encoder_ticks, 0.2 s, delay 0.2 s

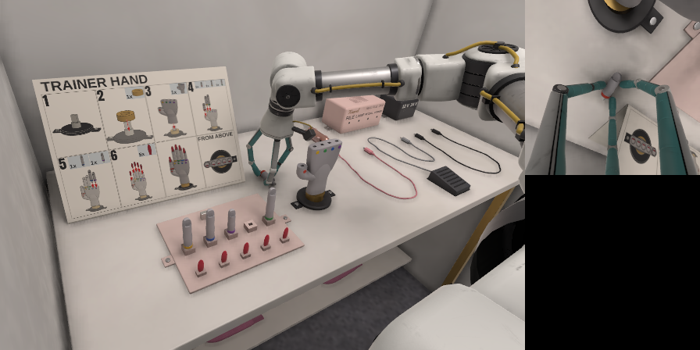R joints 101 50 -104 102 83 -73 -39, 665 -261 17, 14 1 -99, -5 100 0, 31, tips 0 -21 199, 20 12 199, -19 11 199. Torso joints 256. Camera 68 182 525, 67 -48 -56, -54 -84 8
3197,2613,860,3211,2997,1214,1605,31,0,-21,199,20,12,199,-19,11,199,256

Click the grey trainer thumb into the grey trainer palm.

3194,2613,859,3211,2993,1217,1605,25,0,-19,199,17,10,199,-16,9,199,256
